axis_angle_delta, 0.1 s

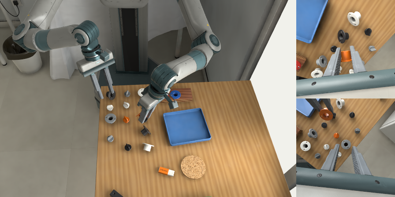R 675 -26 187, 26 18 -95, 60 -80 1, 37. L 732 130 101, 4 -26 -97, 76 -62 20, 27. Camera 1327 157 1066, -58 -1 -81, -3 100 1

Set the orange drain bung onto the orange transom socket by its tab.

right position: 1.2 4.8 -5.0; rotation: -0.58 0.81 0.08 13.1; gripper: 3.1
left position: -2.2 3.3 0.5; rotation: -0.40 0.19 0.90 19.0; gripper: 0.0
